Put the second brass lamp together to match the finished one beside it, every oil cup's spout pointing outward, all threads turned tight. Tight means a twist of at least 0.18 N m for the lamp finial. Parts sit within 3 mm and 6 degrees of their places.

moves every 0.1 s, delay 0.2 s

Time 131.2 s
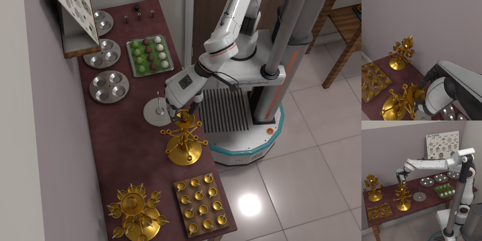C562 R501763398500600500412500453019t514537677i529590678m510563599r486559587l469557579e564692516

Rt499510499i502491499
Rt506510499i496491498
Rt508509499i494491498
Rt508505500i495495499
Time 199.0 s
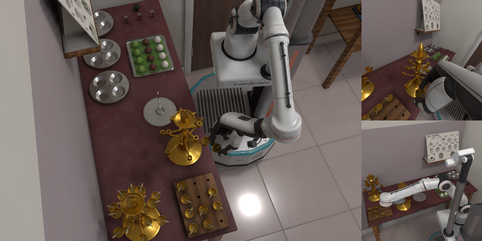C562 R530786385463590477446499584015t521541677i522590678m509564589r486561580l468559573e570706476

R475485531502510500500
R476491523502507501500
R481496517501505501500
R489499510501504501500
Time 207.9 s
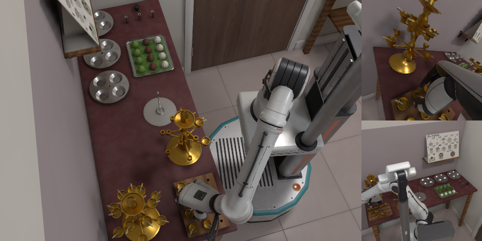C562 R506825329493600495419497558022t521537677i522597678m509561605r486557594l469555584e576704396

hold
R501502501
R502504501
R502507501
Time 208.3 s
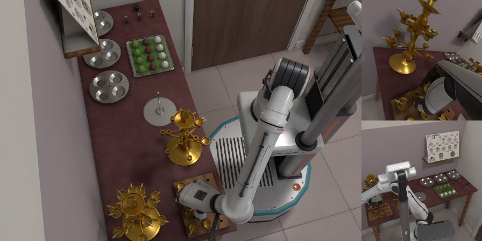C562 R506825329492600495419496558022t521537677i522597678m509561605r486557594l469555584e576704396

R501509501
R500508501
R500506501
R500504501
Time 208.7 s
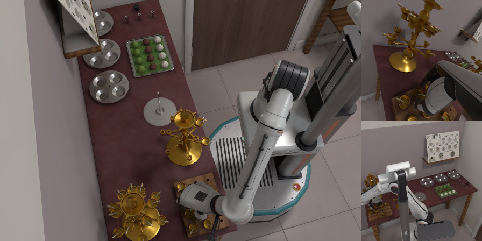C562 R507829329492600495419496558022t521537677i522597678m509561605r486557594l469555584e576705394

R500502501
hold
Rt500503500i499497500
Rt500505500i499494500
Rt500505500i500494500
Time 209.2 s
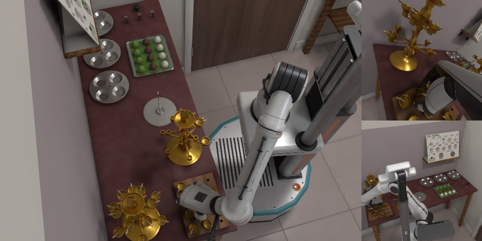C562 R507830329492600495419496558021t521537677i522596678m509561605r486557594l469555584e575706394

Rt500505500i500493500
Rt500501500i500498500
Rt501504499i501494499m500500499r500500499l501500499
Rt501508498i502491497m500500496r500500496l501501496
R501500500t501510497i502489496m500500495
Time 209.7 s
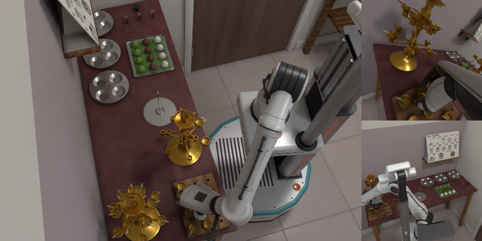C562 R507830330492600495419496558015t521540677i521591679m509561605r486557594l470555584e575705394

Ri501490497m500500495r500500496l501501496
Rt501511498i501489498m500500495r500500496l501501497
Rm500500496r500500496l501501497
Rm500500496r500501496l500501497
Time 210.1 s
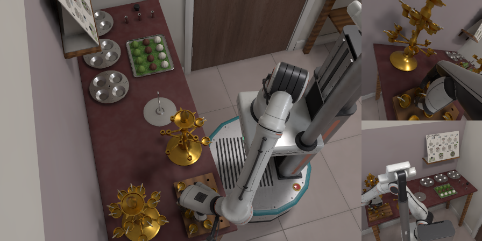C562 R507830329492600495419496558014t522541676i522590678m509562599r486557589l470557580e575706394

Rm500500496r499501496l500500497
Rm500500496r499501496l500501497
R500497501m500500496r499501496l500501497
R500495501
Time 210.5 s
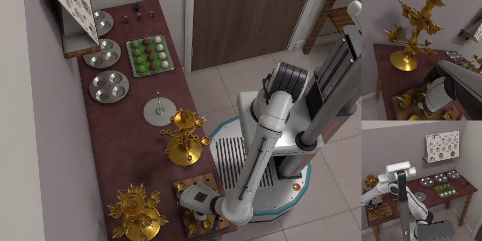C562 R507830329492600495419496558014t522541677i522590679m509562594r486557584l470558576e575706394

R500491501t501511497m500501497r500502498l500501498
R500487502500499500500
R500483505500497500500
R499481510499495499500m500501499r499502499
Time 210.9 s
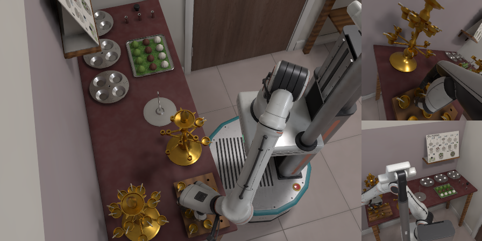C562 R507827329492600495418496557014t522541677i522590679m510563590r486559580l469559573e576704395

R497480517497490498500
R495480525497485497500
R491480531497480496500
R487479534497477496500
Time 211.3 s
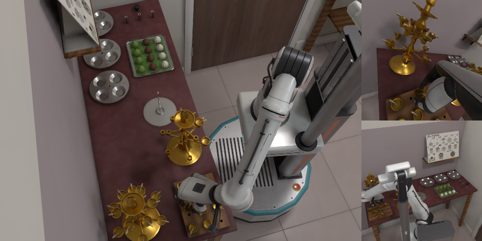C562 R506819336496600491411500545015t522542677i522590679m510564589r485561580l469560572e579698408

R480477534499477497500
R473475531501477498500
R469476527502478499500
R466476526503479501500
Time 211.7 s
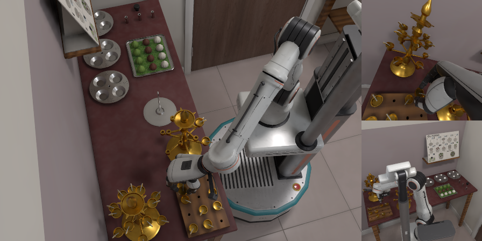C562 R499811348505599489401506515015t522542677i522590679m510564589r485561580l469560572e584693424

R467477524504481502500
R468478524504482502500
R470480527503483503500
R474482530502485503500
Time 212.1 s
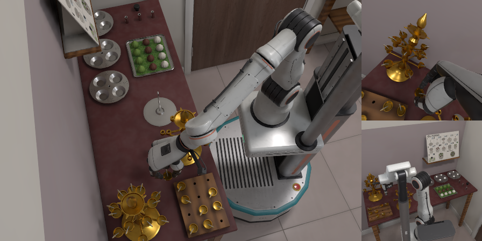C562 R483800360507600497402506481015t522542677i522590679m510564589r485561580l469560572e585692431

R478483533502486502500
R482485538502486502500
R485489542501487502500
R490492544500488501500
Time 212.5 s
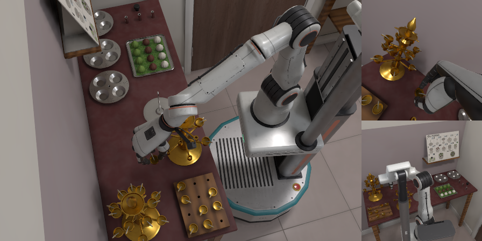C562 R473794372505600501408505462015t522542677i522590679m510564589r485561580l469560572e585692433

R495494545500488501500
R500497543500486501500
R505500535499484500500
R508504528498482499500
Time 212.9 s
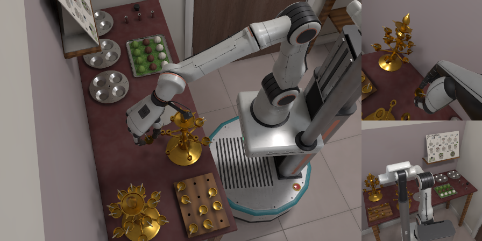C562 R469790390503600501417503445015t522542677i522590679m510564589r485561580l469560572e586691436

R512507522497479499500
R516510516496476499500
R518511511496476498500
R517511508497479498500
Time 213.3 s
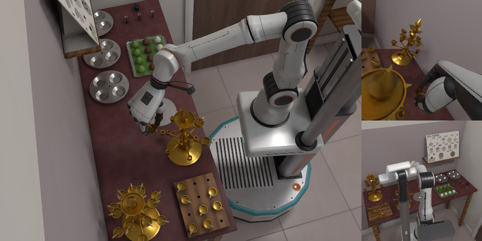C562 R472792402502600498436500423015t522542677i522590679m510564589r485561580l469560572e585692438

R514510505497483498500
R510510503498487497500
R507508502499491497500
R504505501
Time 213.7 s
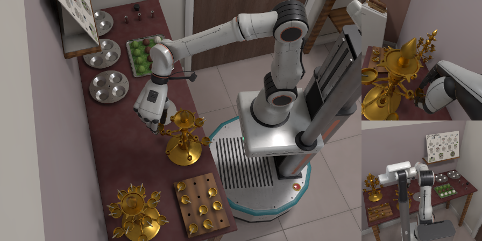C562 R478797404504600493461495408015t522542677i522590679m510564589r485561580l469560572e579692439

hold
hold
hold
hold
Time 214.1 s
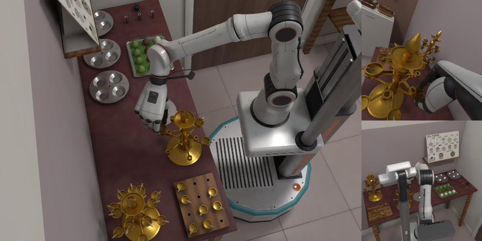C562 R480798405507600493466496406015t522542677i522590679m510564589r485561580l469560572e576693439

R502500500
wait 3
R501500500
R502503500500499499500
R502504500
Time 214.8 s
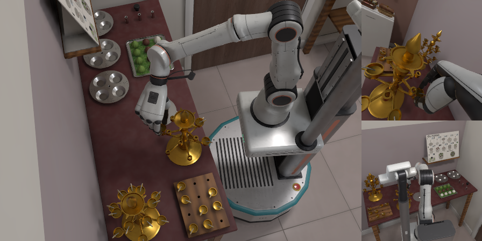C562 R480799405507600493466496406015t522542677i522590679m510564589r485561580l469560572e576693439

R501504500
R501504500
R501504500
R500504501
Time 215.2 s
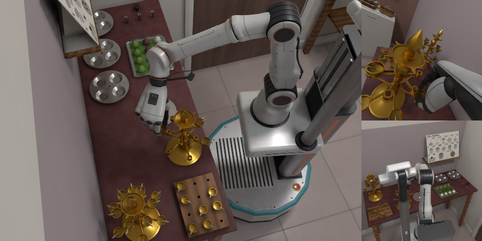C562 R480801404508599493466496406015t522542677i522590679m510564589r485561580l469560572e574693439

R500504501
R501504501
R501504500
R501503500
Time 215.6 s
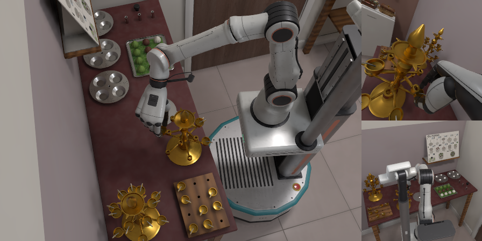C562 R480803404508599493466496406015t522542677i522590679m510564589r485561580l469560572e573694439

hold
hold
Rt500508498i501491497
Rt500503499i500496499
Rt500499500i500501500
